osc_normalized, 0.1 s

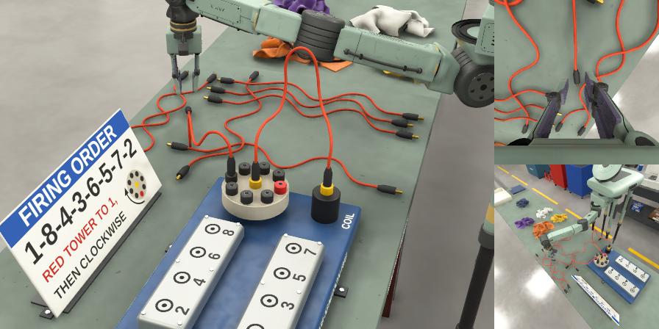R 895 117 98, -2 2 -100, 88 48 0, 28. Base. Camera 93 1443 911, 35 -74 -57, -90 -43 0

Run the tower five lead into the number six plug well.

[-0.001, 0.001, -0.053, 0.008, 0.007, 0.012, 0.53, 0.000, 0.000, 0.000]
